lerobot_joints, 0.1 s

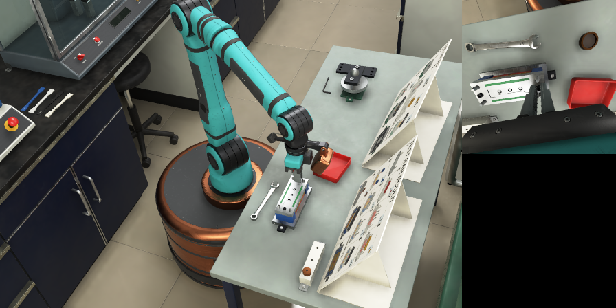R joints 15 -12 120 0 71 -36, 504 -122 76, 0 0 -100, -34 94 0, 9. Camera 1250 -1071 1370, -53 49 -69, 75 64 -13
{"j1.pos": 15.4, "j2.pos": -11.8, "j3.pos": 120.3, "j4.pos": 0.0, "j5.pos": 71.2, "j6.pos": -35.5, "grip.pos": 8}

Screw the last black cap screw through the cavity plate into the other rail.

{"j1.pos": 15.5, "j2.pos": -11.8, "j3.pos": 120.4, "j4.pos": 0.0, "j5.pos": 71.2, "j6.pos": -31.5, "grip.pos": 22}
